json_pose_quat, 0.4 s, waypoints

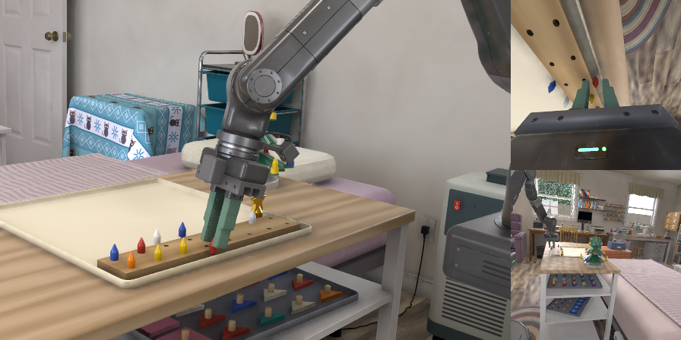R 348 448 837, 3 24 -97, -99 12 0, 22. Base. Camera -381 1074 1158, 70 -67 -22, -68 -73 6
{"arm": {"position": [0.348, 0.448, 0.837], "rotation": [0.092, -0.659, 0.742, 0.082], "gripper": 0.022}, "base": [0.000, 0.000, 0.000]}

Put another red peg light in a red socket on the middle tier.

{"arm": {"position": [0.348, 0.448, 0.833], "rotation": [0.092, -0.661, 0.740, 0.081], "gripper": 0.007}}
